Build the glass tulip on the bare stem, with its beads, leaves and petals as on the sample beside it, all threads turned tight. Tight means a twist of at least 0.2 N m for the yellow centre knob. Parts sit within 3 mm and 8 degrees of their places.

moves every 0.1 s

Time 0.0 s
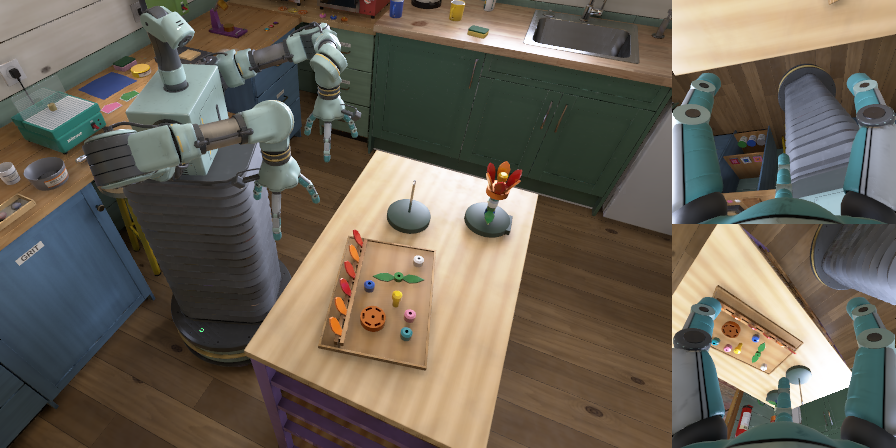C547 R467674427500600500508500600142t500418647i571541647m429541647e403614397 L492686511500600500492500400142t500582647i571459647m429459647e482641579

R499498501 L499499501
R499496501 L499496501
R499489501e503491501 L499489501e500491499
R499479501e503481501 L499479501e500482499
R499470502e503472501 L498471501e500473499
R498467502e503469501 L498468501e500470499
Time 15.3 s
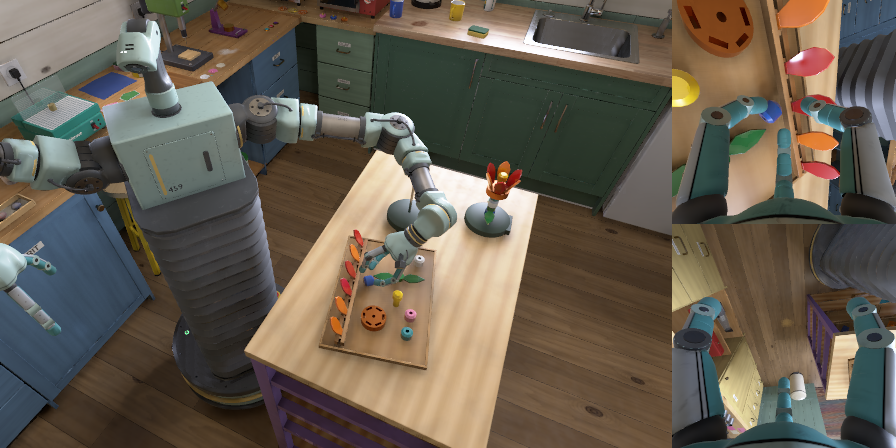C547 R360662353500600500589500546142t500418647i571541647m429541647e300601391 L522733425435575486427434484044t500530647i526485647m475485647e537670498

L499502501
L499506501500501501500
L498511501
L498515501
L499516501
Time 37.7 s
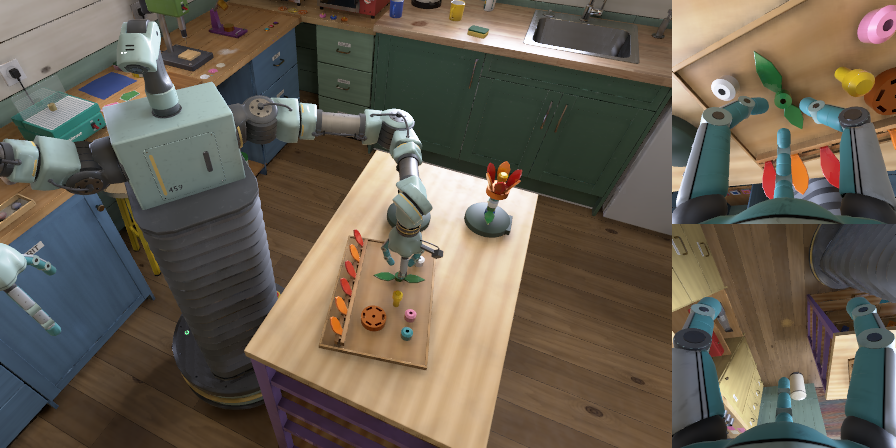C547 R360662353500600500589500546142t500418647i571541647m429541647e300602391 L542733430500600500490500400042t500529647i525486647m475486647e537669500

L500518501
L500523501
L500524501500501500500
L500521501
L500514501
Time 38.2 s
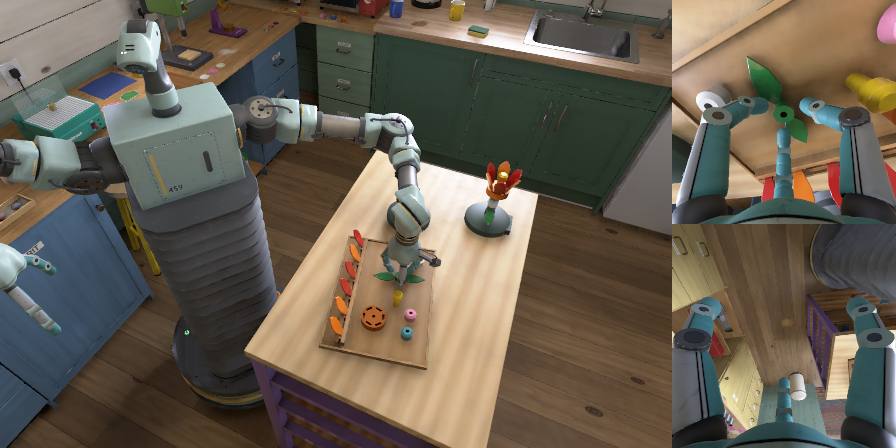C547 R360662353500600500589500546142t500418647i571541647m429541647e300602391 L542741430500600500489500401042t500529647i525486647m475486647e537672500

hold
L499502501
Lt500495500i497502500m503502500
Lt500494500i496502500m504502500
Li496502500
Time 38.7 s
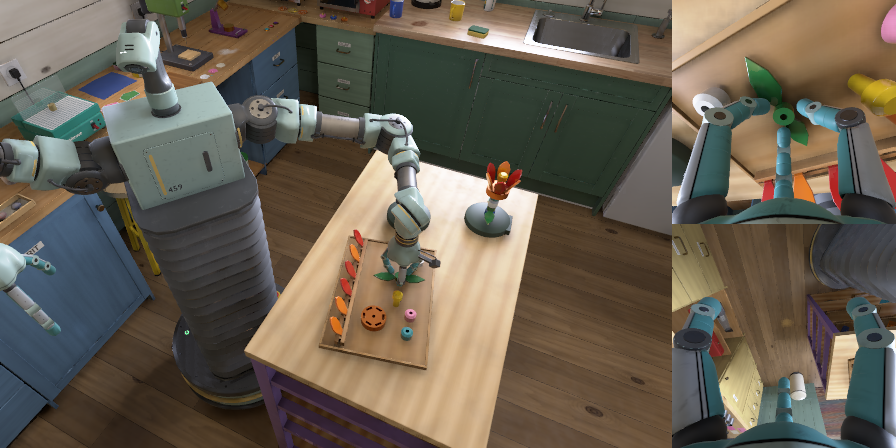C547 R359662353500600500589500546142t500418647i571541647m429541647e300602391 L542742430500600500489500401035t500525647i522487646m478487646e537672499

Lt500494499i496502500m504502500
Lt500494500i497502501m503502501
Li497502501m503502501
Lt500495500i497502500m503502500
Lt500500499i496502500m504502500
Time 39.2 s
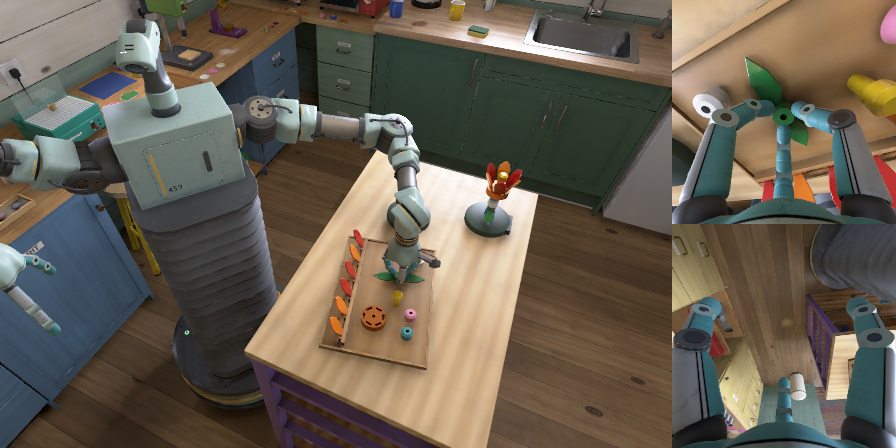C547 R359662353500600500589500546142t500418647i571541647m429541647e300602391 L542742430500600500489500401024t500518647i518489646m482489646e537672499

Lt500500499i496502500m504502500
Li496502500m499500500
Lt500497499i499501499m501501499
Lt500493498i494503497m507504497
Lt500489495i490506494m513507494
Lt500489495i488507494m514507494
hold
Lm512507494
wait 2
L499495501
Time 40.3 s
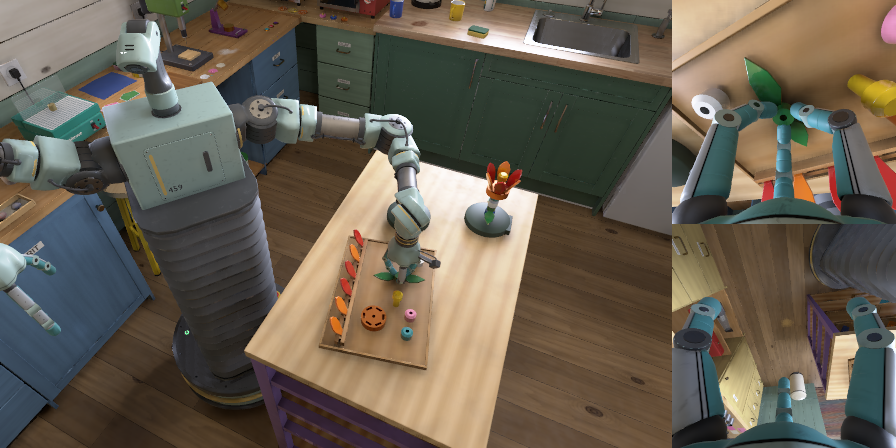C547 R360662353500600500589500546142t500418647i571541647m429541647e300602391 L542742430500600500489500401020t500517646i515491645m484491645e537672499

L499487502
L500472505500499500500
L502458511500496499500
L504447522500488499500
L506443534500479500500
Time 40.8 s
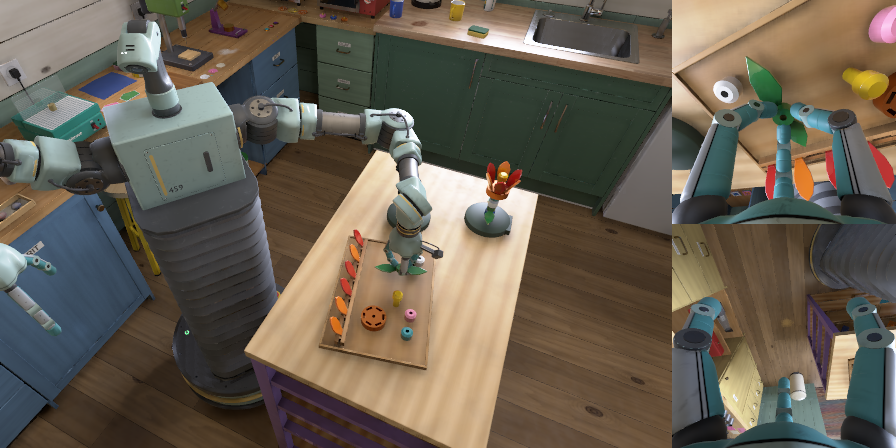C547 R360662353500600500589500546142t500418647i571541647m429541647e300602391 L543732432501600500492500400020t500517646i516492645m484491645e537668503

L508443545500469500500
L510446552500462501500
L511450556500458500500
L512453559500457501500
L512456561500457500500
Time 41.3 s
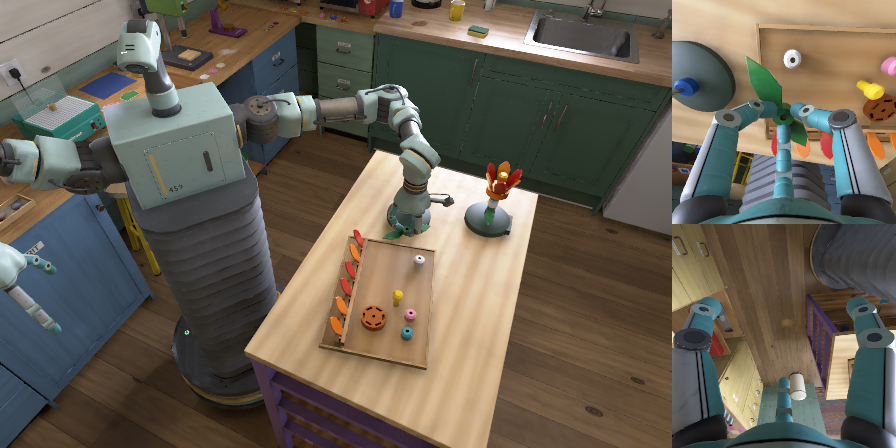C547 R360662353500600500589500546142t500418647i571541647m429541647e300602391 L547712451501600499538499408020t500517646i516492645m484491645e534659520

L512460564500457501500i488505494
L513463566500456500500
L513468567500457500500
L512475565501461500500
L511483560501468500500
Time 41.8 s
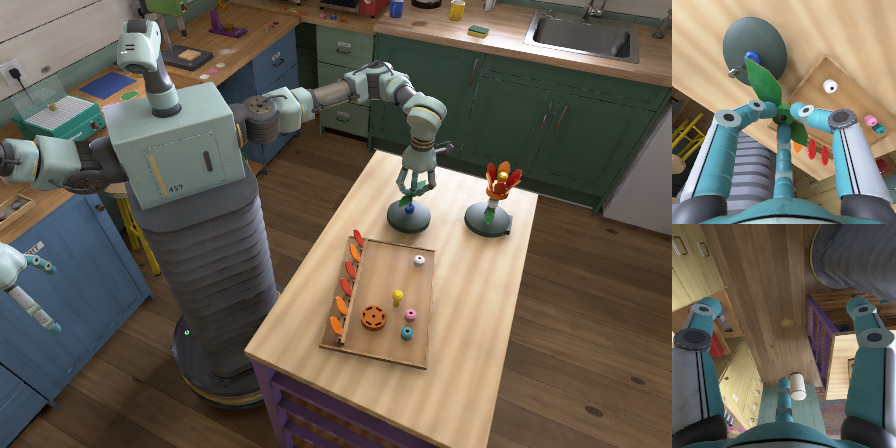C547 R360662353500600500589500546142t500418647i571541647m429541647e300602391 L552700473500600499579499439020t500517646i515491645m484491645e526652540

L509494551501477500500e479494531
L508504540500485500500
L505510527500491500500
L503511517
L501508509
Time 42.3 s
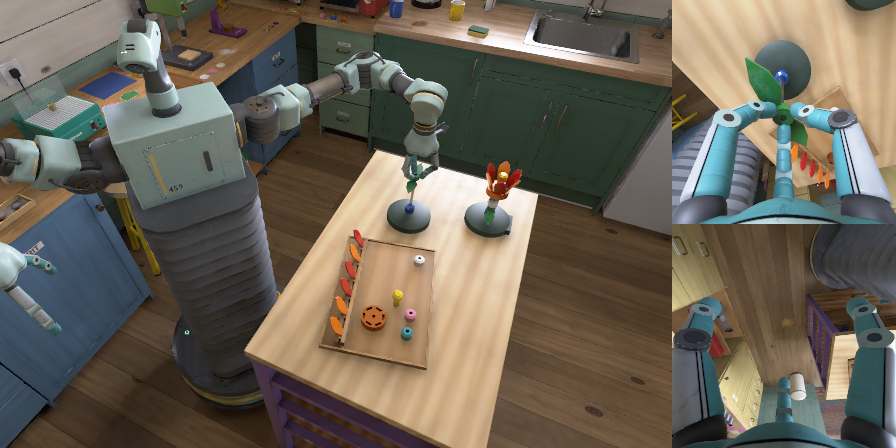C547 R360662353500600500589500546142t500418647i571541647m429541647e300602390 L556700490500600500593500462020t500517646i515491645m484491645e519650549

hold
hold
hold
L498498500
hold
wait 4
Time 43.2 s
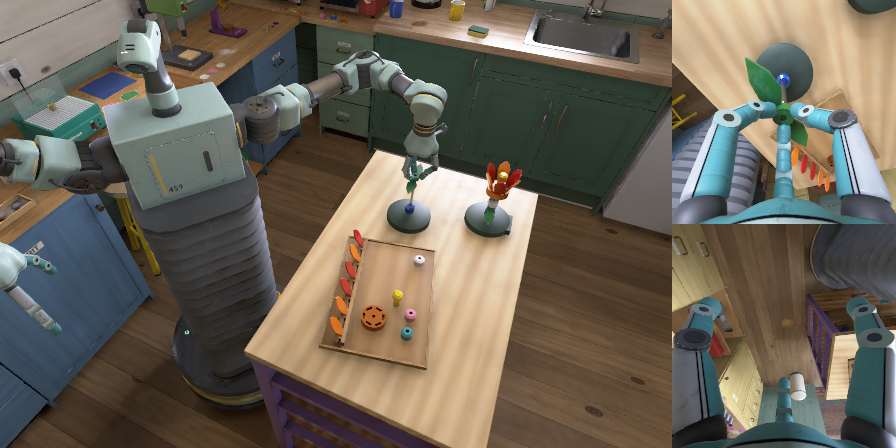C547 R360662353500600500589500546142t500418647i571541647m429541647e300602390 L556701491500600500593500463020t500517646i515491645m484491645e518650550

hold
L499501500
L499504500500499501500
L499507500
L499508500
L499506500500500500500
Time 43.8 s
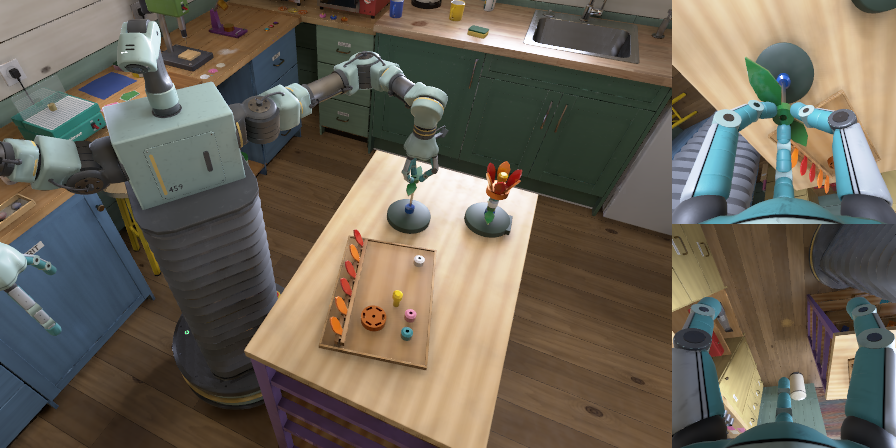C547 R360662353500600500589500546142t500418647i571541647m429541647e300602390 L556704491499600500593501463020t500517646i515491645m484491645e519651550

hold
hold
hold
L499498501
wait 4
L499502501
L499507501500499500500
L499516501
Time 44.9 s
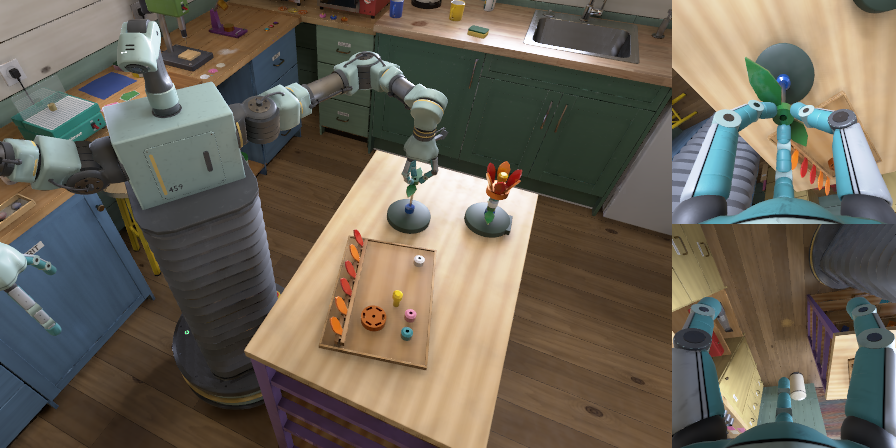C547 R360662353500600500589500546142t500418647i571541647m429541647e300602390 L556705491499600500593501463020t500517646i515491645m484491646e519651550

L499524501
L499532501
L499538501
L499540501
L498540501e504508496
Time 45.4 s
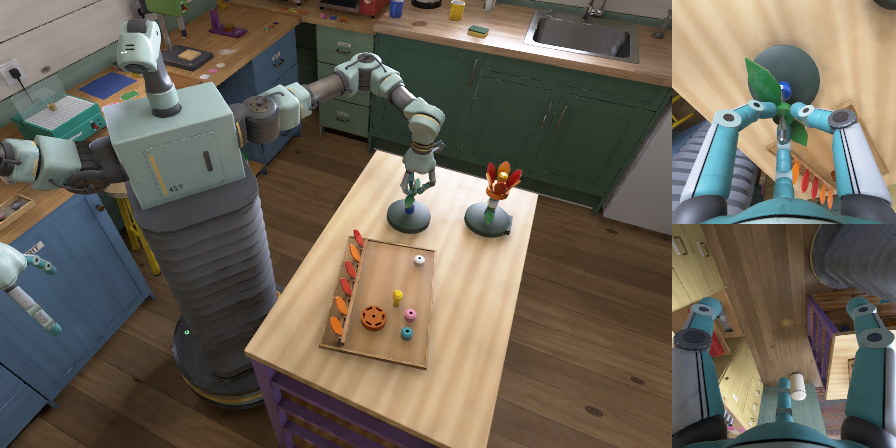C547 R360662353500600500589500546142t500418647i571541647m429541647e300602390 L557718491499600500593501464020t500517646i515491645m484491646e519652550

L498533501e503508497
L498526501
L499518501
L499512500
L499506500500500500500
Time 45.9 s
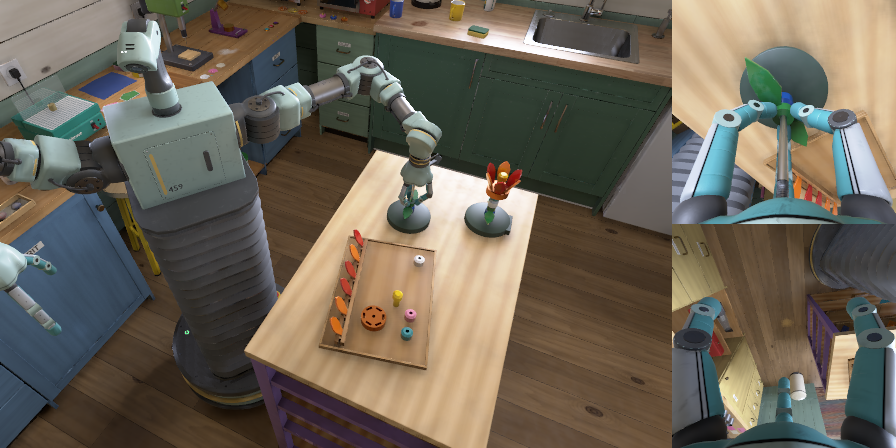C547 R360662353500600500589500546142t500418647i571541647m429541647e300601390 L556728491499600500593501464020t500517646i515491645m484491646e519654549

hold
L499500501
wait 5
L499499501
hold
hold
Lt500495498i494502497m506504497
Lt500499500i500500501m501500500
Lt500502500i501499500m499499500
Lt500503500i502499500m498499500
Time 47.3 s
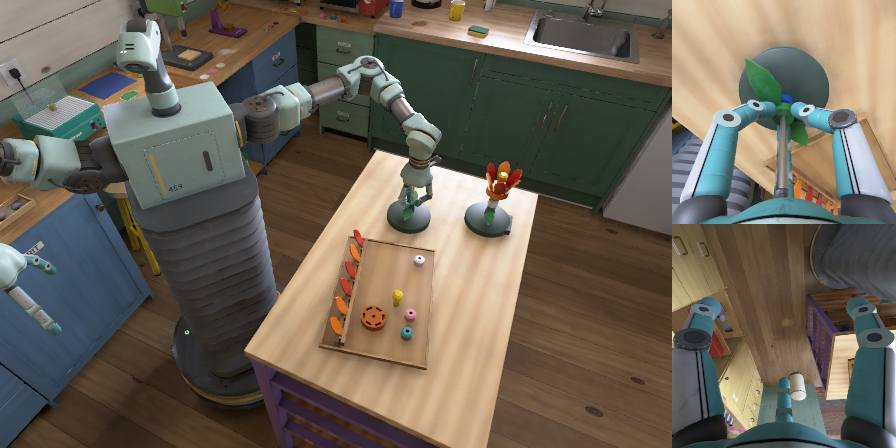C547 R360662353500600500589500546142t500418647i571541647m429541647e300601390 L556729491499600500593501464022t500518646i516491646m483490646e520654549

Lt500504500i503498500m497498500
Lt500506500i506497500m495497500
Lt500506500i507496501m493496501
Li508496501m493496501
Li507496501m494496501
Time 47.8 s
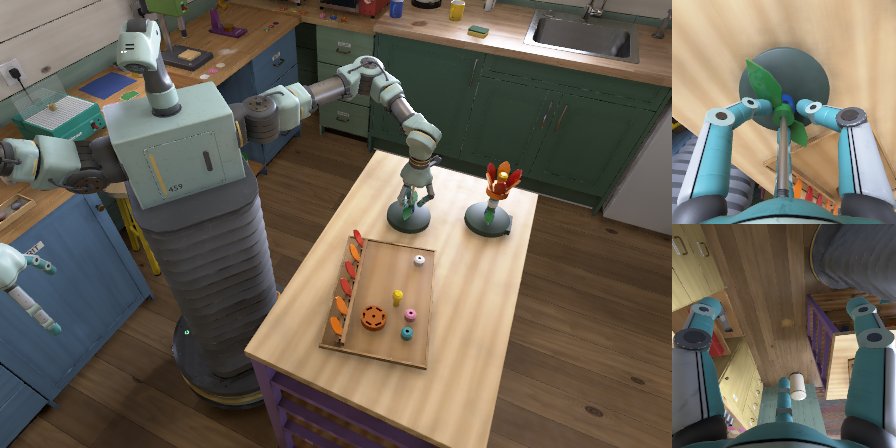C547 R360662353500600500589500546142t500418647i571541647m429541647e300601390 L556729491499600500593501464034t500525646i521488646m478487646e520654549

Li506497501m495497501
hold
Li503498501m497498501
Lt500501500
Li501499501m498499501
Lm499499501
Li500500501m500500501
Li499500501
L499497501
L499490501i498501501m501501501
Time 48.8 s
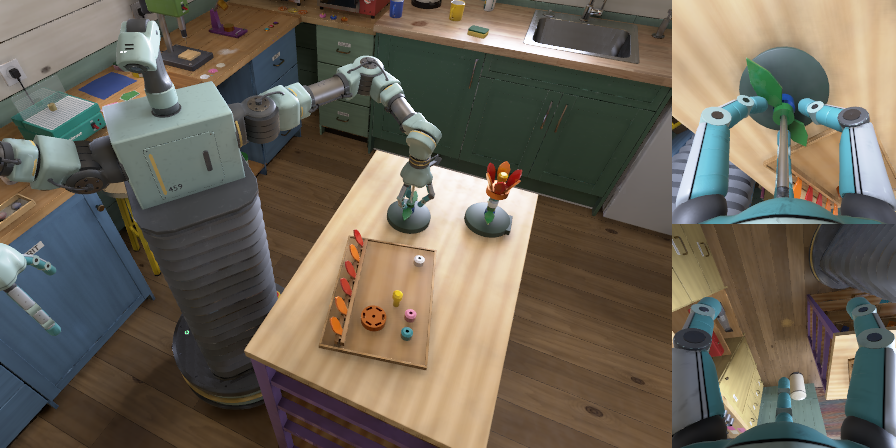C547 R360662353500600500589500546142t500418647i571541647m429541647e300601390 L556729491499600500593501464042t500527646i526485647m474485647e520654549

L499478501t500504501i502498501m497498501
L500461500500501500500i502499500m499499500
L499449500500503500500t500503500i502499499
R498499501 L499442500500505500500i500500499m501500499
L498442497500508500500e502494497
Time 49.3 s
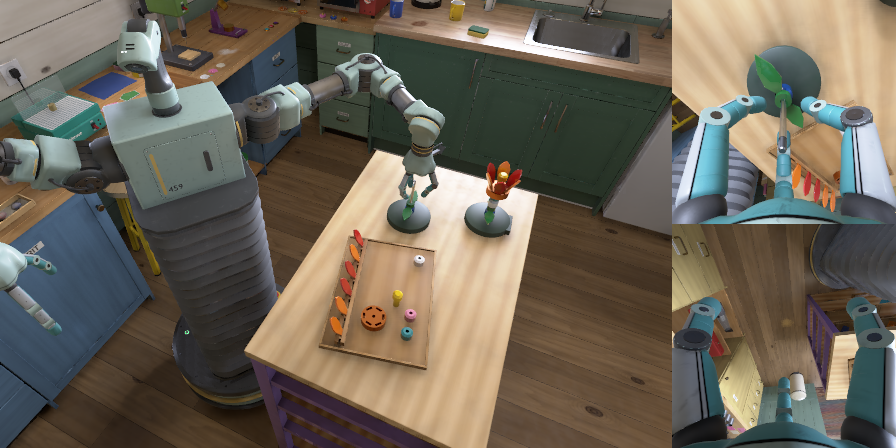C547 R360662353500600500589500546142t500418647i571541647m429541647e300601390 L557716491499600500592501462046t500531647i527484647m473484647e519652550

L499443490500511500500
L499448476500514500500
L500456458500518500500
L500471441500520500500
L501488430500522500500
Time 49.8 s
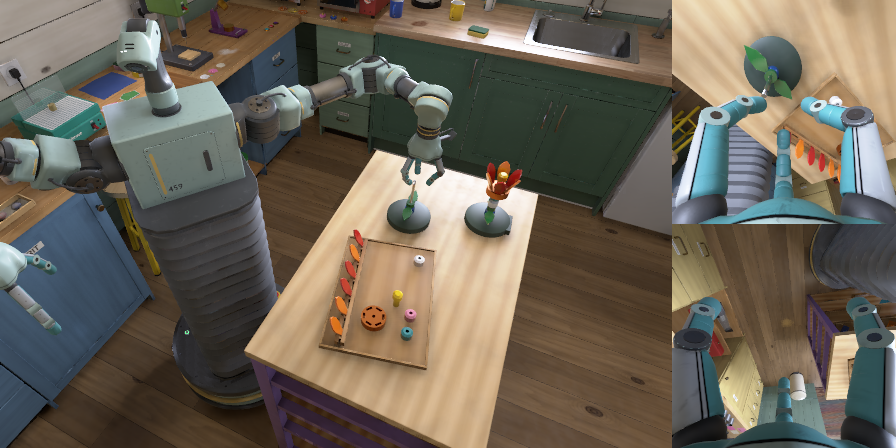C547 R360662353500600500589500546142t500418647i571541647m429541647e300601390 L557697481499600500583501445046t500531646i527484647m474484647e524651542

L501506426500522500500
L500522427500522499500
L500535432499522499500
L500546439499522499500
L500554450499520499500
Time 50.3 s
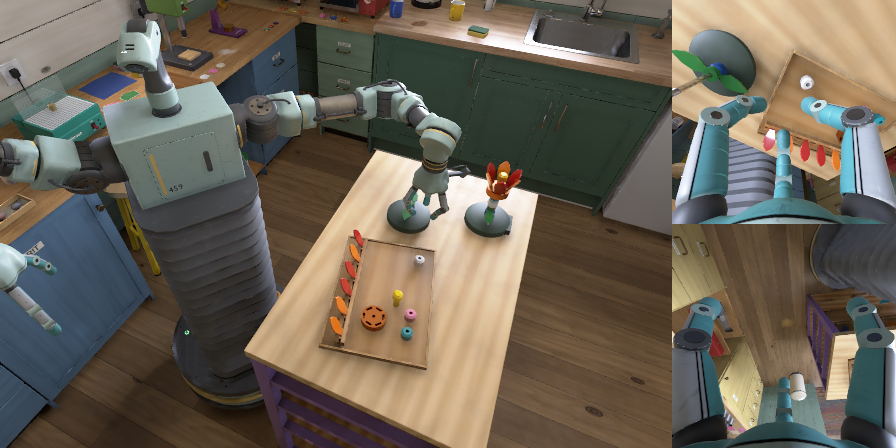C547 R360662353500600500589500546142t500418647i571541647m429541647e300601390 L558705454500600501564501423046t500531646i527484647m474484647e535659519

L500559463500518500500
L499558475499514500500
L499553486499510500500
L499543493499506499500
L499531497
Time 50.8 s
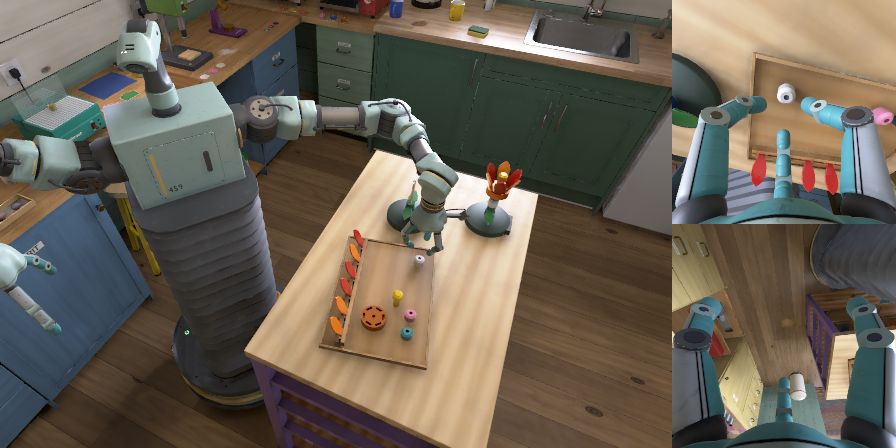C547 R360662353500600500589500546142t500418647i571541647m429541647e300601391 L558727443500600500549501413046t500531646i527484647m474484647e536667510

L499519499
hold
hold
hold
hold
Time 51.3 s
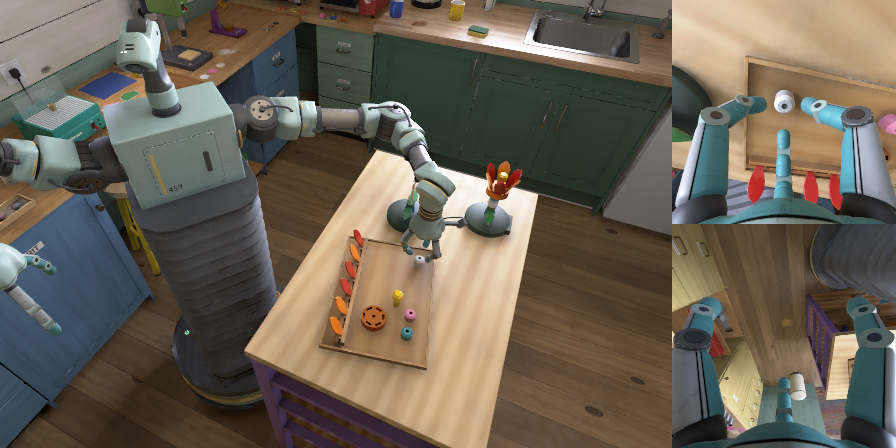C547 R360662353500600500589500546142t500418647i571541647m429541647e300601391 L558732443500600500548500412046t500531646i527484647m474484647e536668510

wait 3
L499504501
L499510500
L499517500
L499522500
L499522500
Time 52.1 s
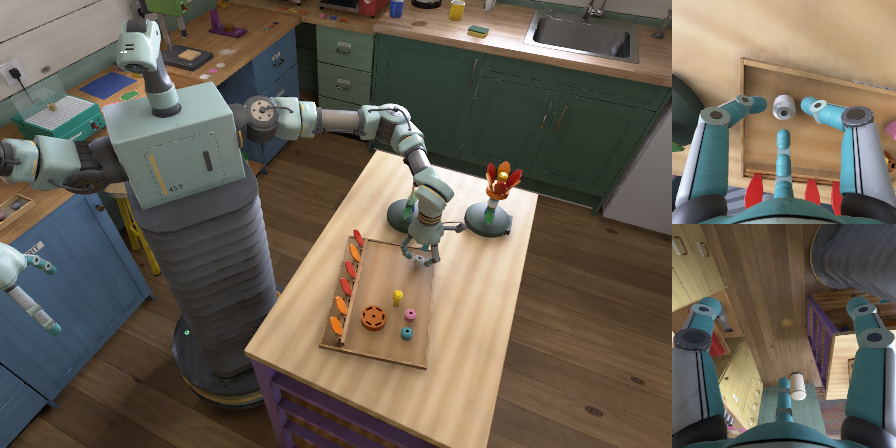C547 R360662353500600500589500546142t500418647i571541647m429541647e300601391 L558736443500600500548500412046t500531646i527484647m474484647e536670509

L499519501
L499512501500500500500
hold
hold
Lt500497500i496503500m504503500
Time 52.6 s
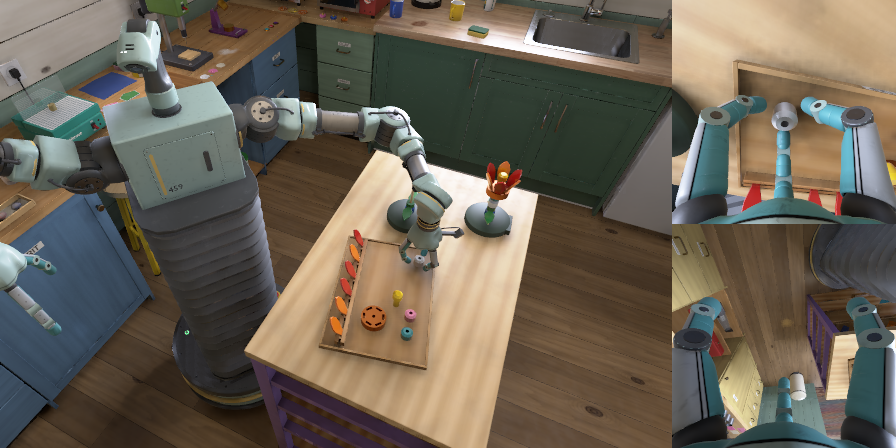C547 R360662353500600500589500546142t500418647i571541647m429541647e300601391 L558742443500600500548500412046t500531646i527484647m474484647e536672509

Lt500496500i495503500
Lt500496500m505503500
Lt500496501i495503500m505503500
Lt500496501i495503500m505503500
Lt500495500i495503500m505503500
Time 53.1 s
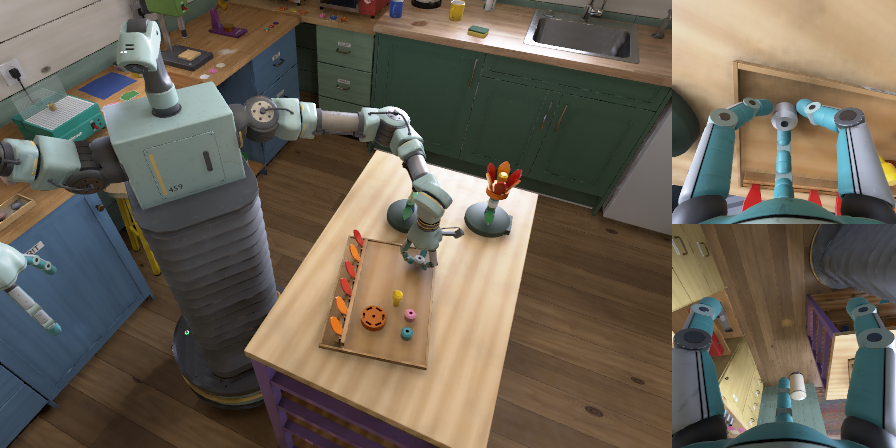C547 R360662353500600500589500546142t500418647i571541647m429541647e300601391 L558742443500600500548500412030t500524647i520489647m481489647e536672509

Lt500494500i495503500m505503500
Lt500494500i495503500m505503500
Lt500498499i497502499m503502499
Lt500494497i492505496m508505496
Lt500490495i487508492m513508492
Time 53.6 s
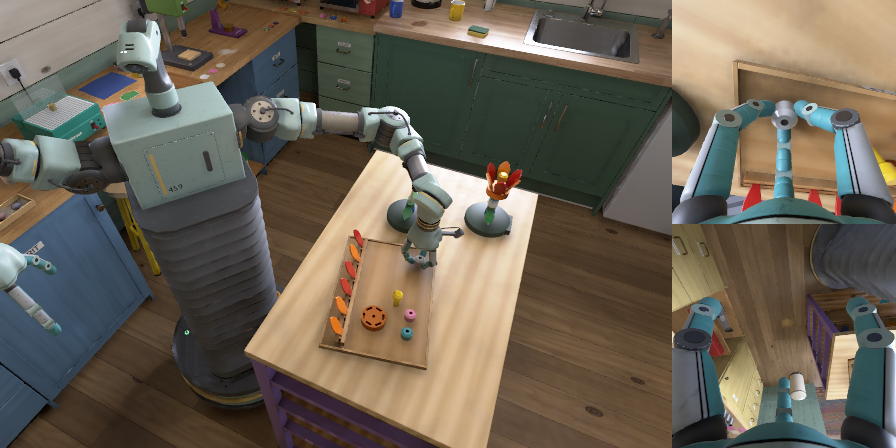C547 R360662353500600500589500546142t500418647i571541647m429541647e300601391 L558742443500600500548500412025t500521647i517490647m483490647e536672509

Lt500488495i485508492m515508492
Lt500489495
Lm513507493
hold
Lm514507493
hold
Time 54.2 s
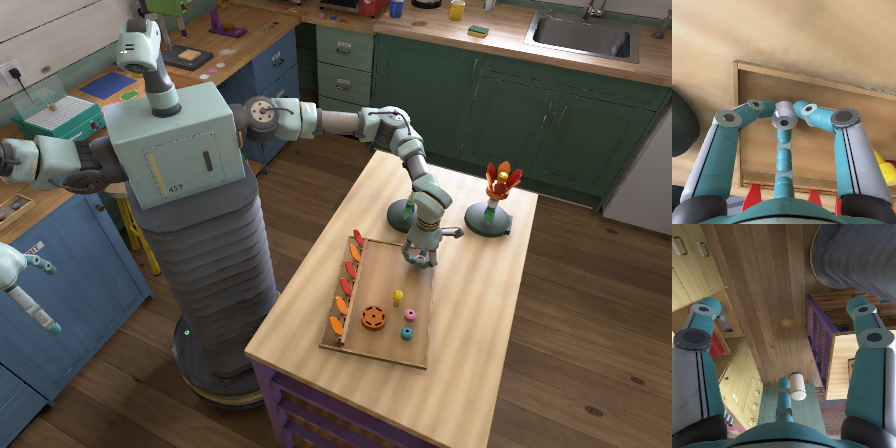C547 R360662353500600500589500546142t500418647i571541647m429541647e300601391 L558742443500600500548500412023t500521646i517490647m483491647e536672509

hold
L499493500
L499485501
L499472504
L498459509
L498449520
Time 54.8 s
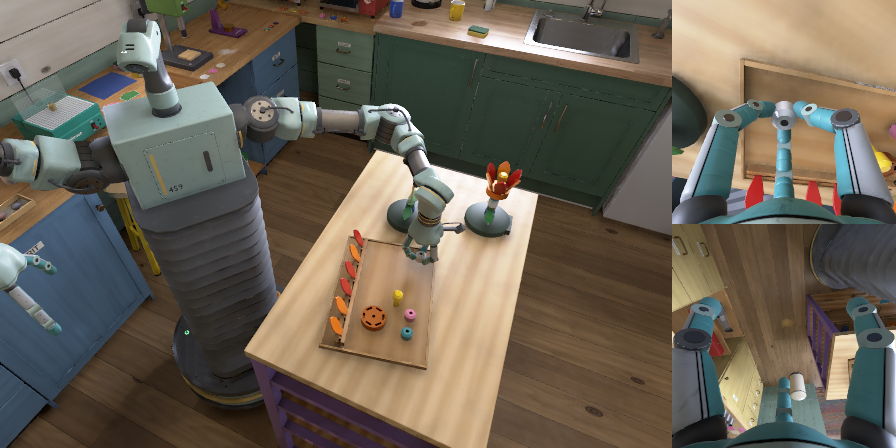C547 R360662353500600500589500546142t500418647i571541647m429541647e300601391 L558736443500600500548500412023t500521646i517490647m483491647e536670510

L498443531
L497442541
L497444548
L497447553
L497450556
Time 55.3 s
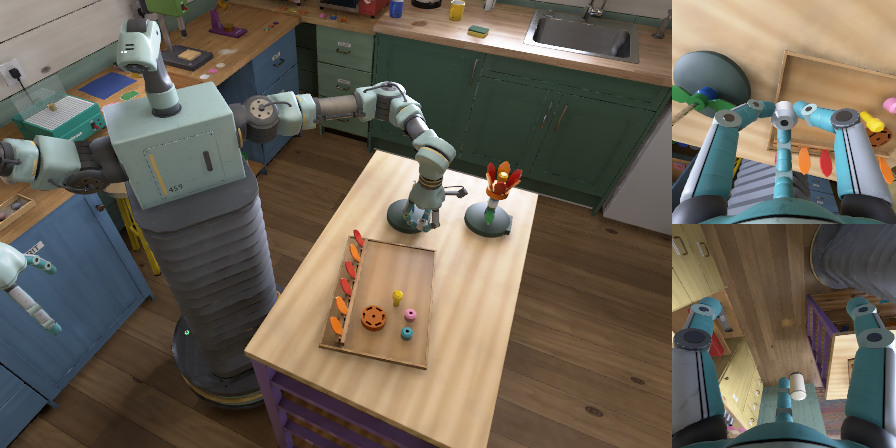C547 R360662353500600500589500546142t500418647i571541647m429541647e300601391 L558715458501600500548500412023t500521646i517490647m483491647e533659524

L496454558
L496457560e477476545
L496463559e475481544
L496471557
L496484549i486509493m514506493
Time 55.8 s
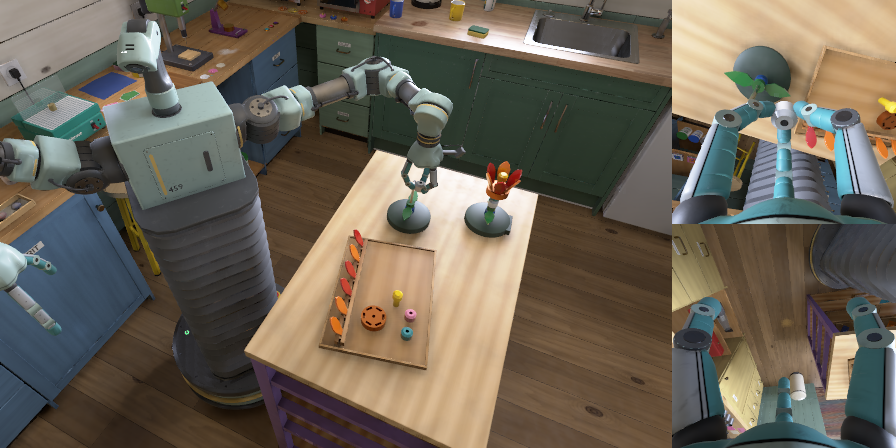C547 R360662353500600500589500546142t500418647i571541647m429541647e300602390 L557699480501600500548500412023t500521646i517490647m483491647e524649542

L497495540
L498504528
L498507518
hold
hold
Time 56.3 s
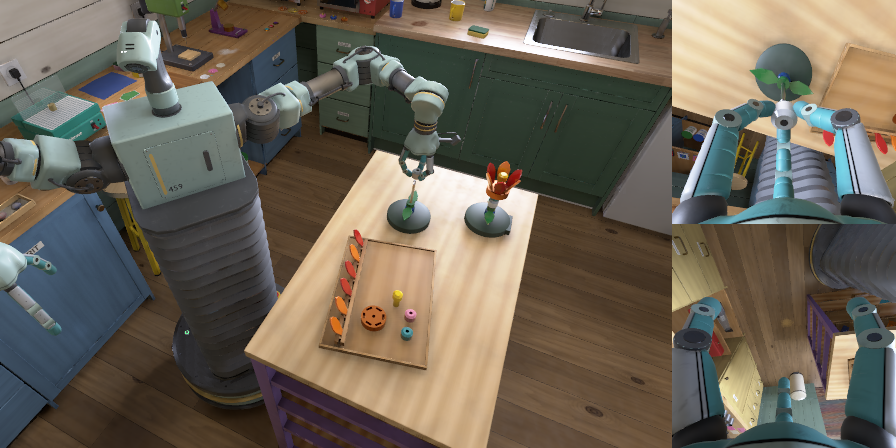C547 R360662353500600500589500546142t500418647i571541647m429541647e300601390 L556700491500600500548500412024t500521646i517491647m484490646e518647550

hold
L499499501
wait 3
L498501500
L497503500501500499500
L496506500
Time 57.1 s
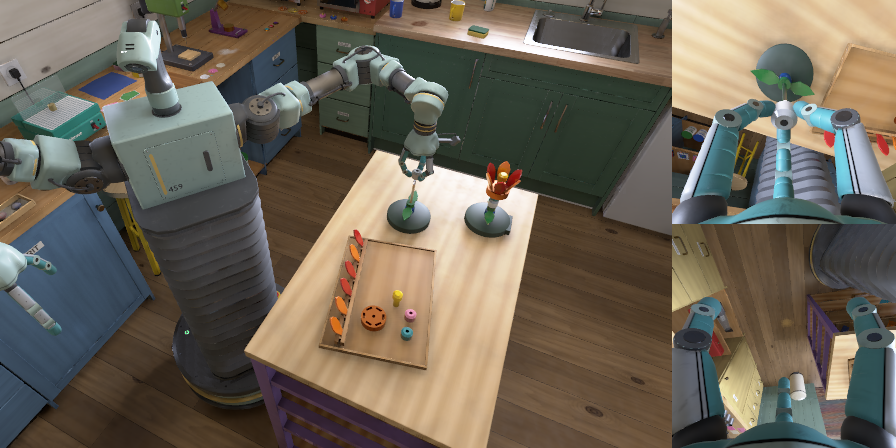C547 R360662353500600500589500546142t500418647i571541647m429541647e300601390 L556701491500600500548500412024t500521646i517491647m484490646e518647550

L496508501
L497508501i485508492
L498507501
L499505501
hold
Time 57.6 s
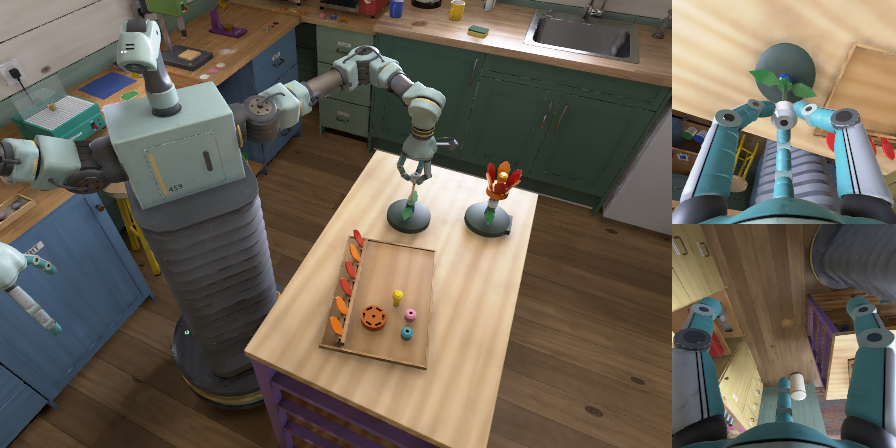C547 R360662353500600500589500546142t500418647i571541647m429541647e300601390 L556704491501600501548501412023t500521646i517490647m484490646e518647550

hold
hold
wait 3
L498502500
L498508500
L498519500
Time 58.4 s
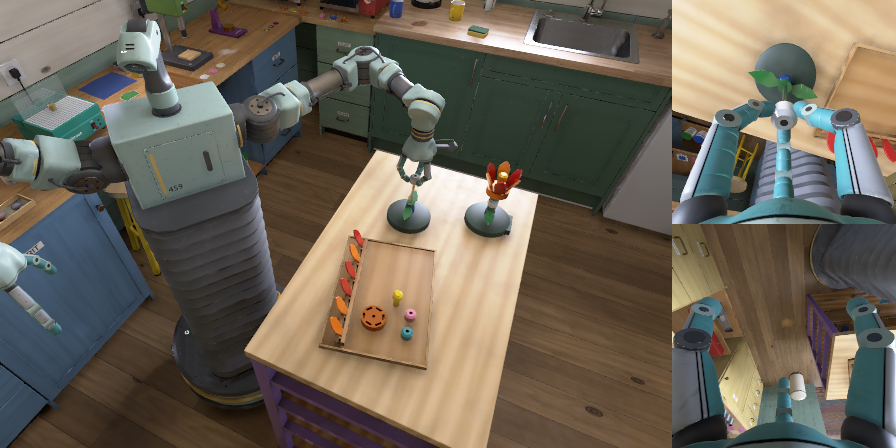C547 R360662353500600500589500546142t500418647i571541647m429541647e300601390 L556706491501600501548501412023t500521646i517490647m484490646e518647550

L499529500
L499537500
L499541501
L498537501
L498531501
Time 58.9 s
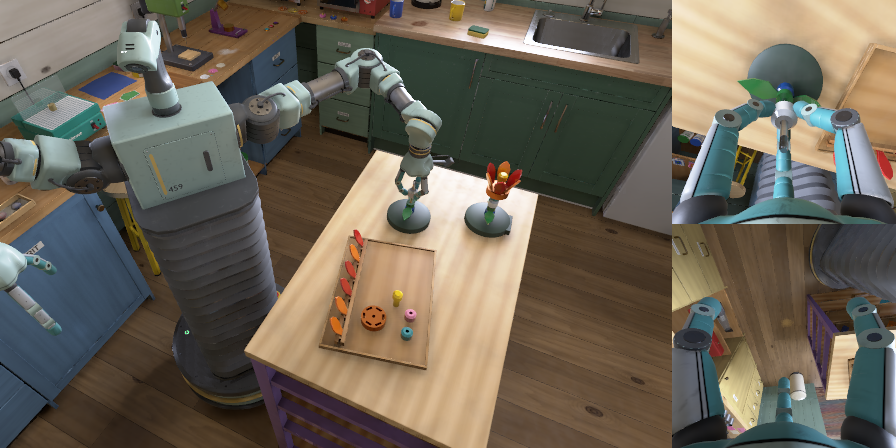C547 R360662353500600500589500546142t500418647i571541647m429541647e300601390 L556720491501600501548501412023t500521646i517490647m484490646e519649550

L499522501
L499515501
hold
hold
hold
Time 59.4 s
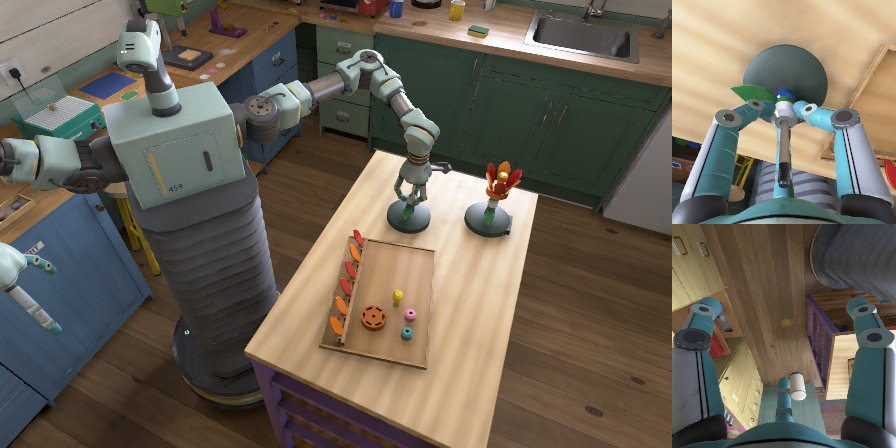C547 R360662353500600500589500546142t500418647i571541647m429541647e300601390 L556725491501600501548501412023t500521646i517490647m484490646e519650549

hold
Lt500493497i488506494m510505495
L499499500t500497499i496502498m504502498
Lt500501500i501500500m499500500
Lt500502500i502499500m498499500
Lt500503500i503499500m497498500
Lt500504500i503498500m497498500
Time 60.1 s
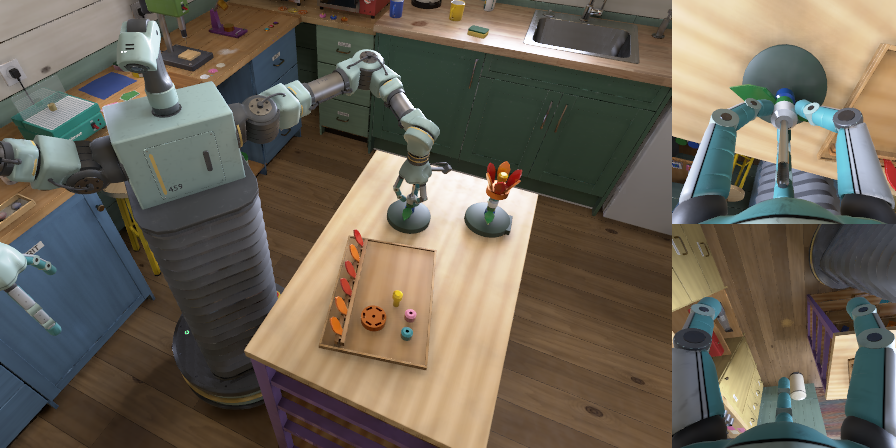C547 R360662353500600500589500546142t500418647i571541647m429541647e300601390 L556725491501600501548501412029t500524647i520489647m481489647e519650549

Lt500507500i506496500m494496500
Lt500504500m495497500
hold
hold
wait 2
L499492501e500502500
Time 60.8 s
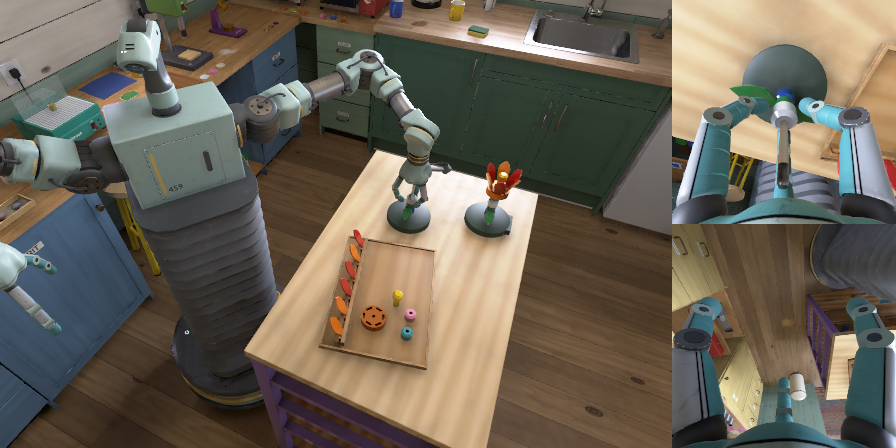C547 R360662353500600500589500546142t500418647i571541647m429541647e300601390 L556725491501600501548501412041t500528647i525485647m476486647e519650549

L499484501t500503500i502499500m497499500e500502500
L498470500
L498458500m498499500
L498451500500501500500
L498449498501503500500
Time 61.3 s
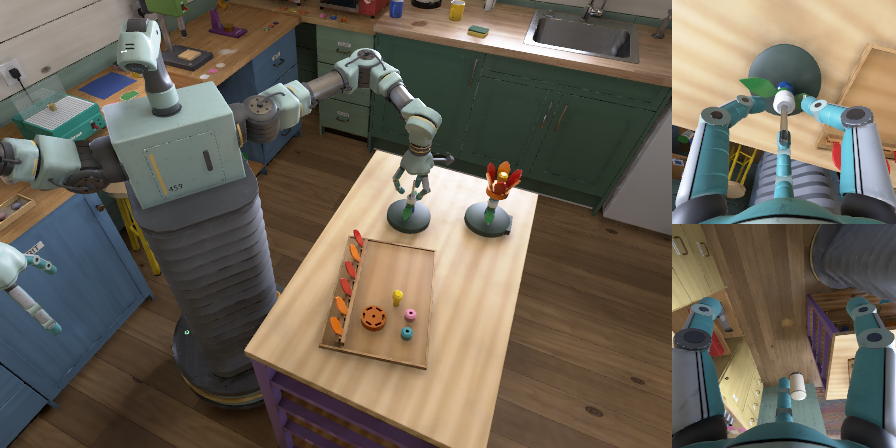C547 R360662353500600500589500546142t500418647i571541647m429541647e300601390 L556715491501600501548500412046t500531647i527484647m473485647e518649550

L497449490501505500500
L496449479500507500500
L494452463500510501500
L493457449500513501500
L491466437500515501500
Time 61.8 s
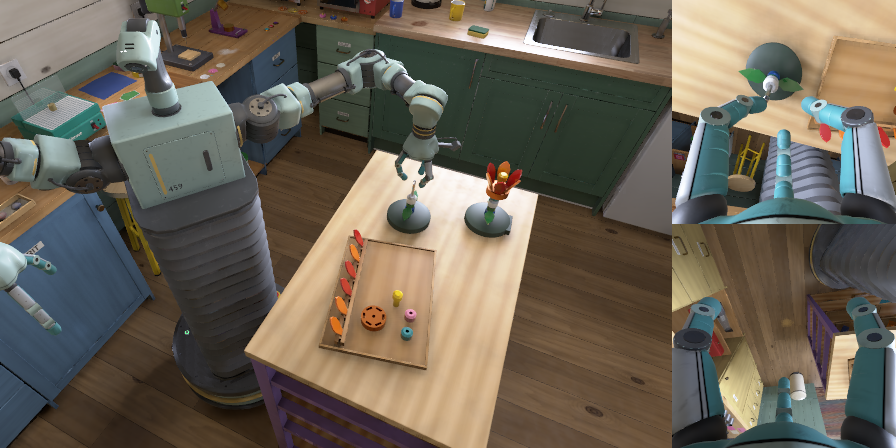C547 R360662353500600500589500546142t500418647i571541647m429541647e300601390 L555698484501600501541501409046t500531647i527484647m473485647e523647543

L490475430500516501500
Re501500500 L488483426499516501500e534532426
Re501500500 L488489424499517501500e529524424
L488494423499517500500e523512425
Re501498499 L488497423500517500500e517500427
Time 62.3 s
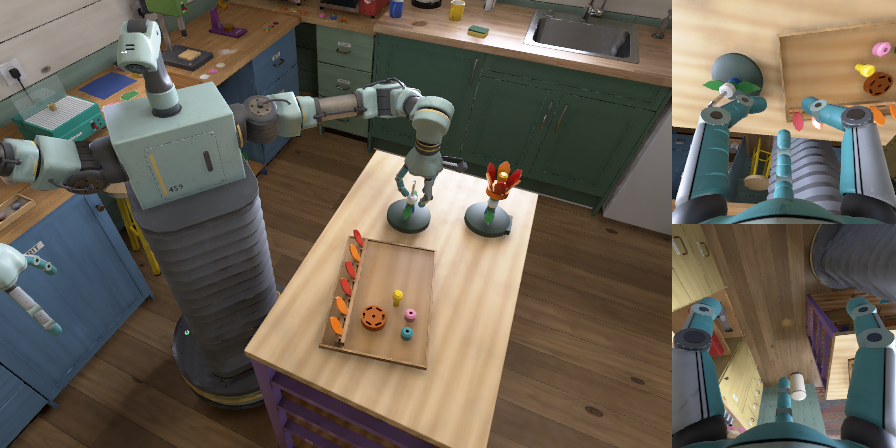C547 R360662353500600500589500546142t500418647i571541647m429541647e300601390 L551690454500600501518501402046t500531647i527484647m473485647e535657517

Re501498500 L488501424500517499500e512494429
Re502499501 L489506424500517499500e508490431
L489511425499518499500e504493431
Re502502498 L490515426499517500500e500497432
L490520427499517500500
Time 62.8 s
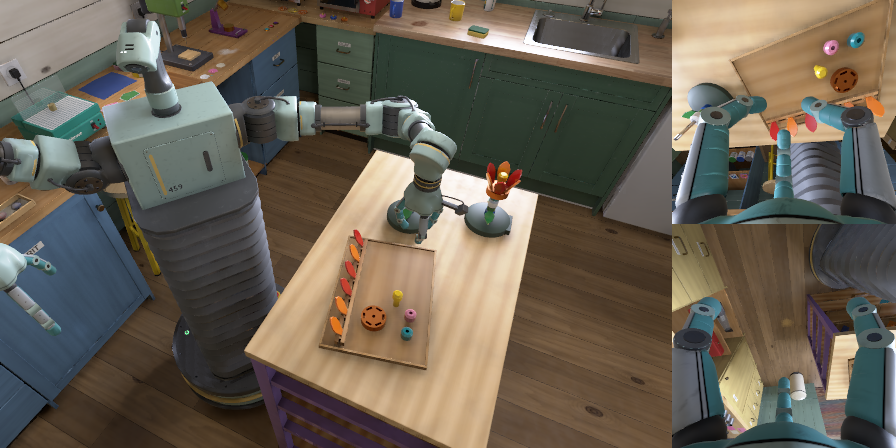C547 R360662353500600500589500546142t500418647i571541647m429541647e300601391 L547693425500600501495501400046t500531647i527484647m473485647e538655491

L490526429499517500500
L490532432499518500500
L490538435499517500500
L491544441499516500500
L492550447499515500500
